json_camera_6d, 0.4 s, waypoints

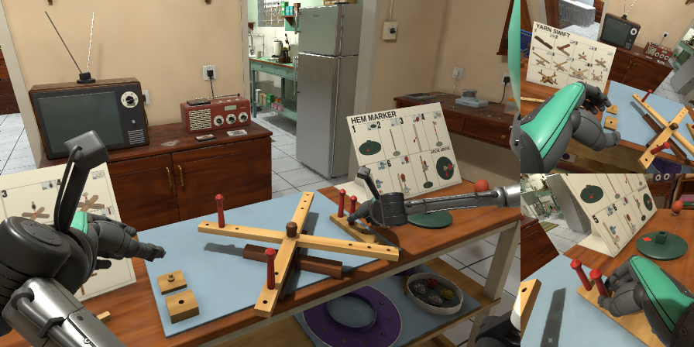R 259 118 966, -48 44 76, 71 -30 63, 3, tips 15 33 124, 16 58 126, 7 44 67, -10 40 60, -21 39 54. L -159 93 464, 48 30 82, 80 22 -55, 48, tips 15 -15 124, 21 -78 125, 4 -78 125, -12 -79 122, -27 -81 109. Base. Camera 552, -2 -92 -40
{"right": {"position": [0.259, 0.118, 0.966], "rotation": [-0.508, -0.845, 0.167, 0.713, -0.305, 0.631], "gripper": 0.003, "thumb": [0.015, 0.033, 0.124], "index": [0.016, 0.058, 0.126], "middle": [0.007, 0.044, 0.067], "ring": [-0.010, 0.040, 0.060], "little": [-0.021, 0.039, 0.054]}, "left": {"position": [-0.159, 0.093, 0.464], "rotation": [0.349, -0.927, 0.135, 0.802, 0.221, -0.555], "gripper": 0.048, "thumb": [0.015, -0.015, 0.124], "index": [0.021, -0.078, 0.125], "middle": [0.004, -0.078, 0.125], "ring": [-0.012, -0.079, 0.122], "little": [-0.027, -0.081, 0.109]}, "base": [0.000, 0.000, 0.000]}

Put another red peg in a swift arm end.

{"right": {"position": [0.258, 0.099, 0.957], "rotation": [-0.508, -0.845, 0.166, 0.713, -0.305, 0.631], "gripper": 0.000, "thumb": [0.016, 0.044, 0.121], "index": [0.018, 0.047, 0.122], "middle": [0.007, 0.044, 0.063], "ring": [-0.010, 0.041, 0.057], "little": [-0.021, 0.040, 0.052]}, "left": {"position": [-0.160, 0.093, 0.464], "rotation": [0.349, -0.927, 0.135, 0.802, 0.221, -0.555], "gripper": 0.048, "thumb": [0.015, -0.015, 0.124], "index": [0.021, -0.078, 0.125], "middle": [0.004, -0.078, 0.125], "ring": [-0.012, -0.078, 0.122], "little": [-0.027, -0.081, 0.109]}, "base": [0.000, 0.000, 0.000]}
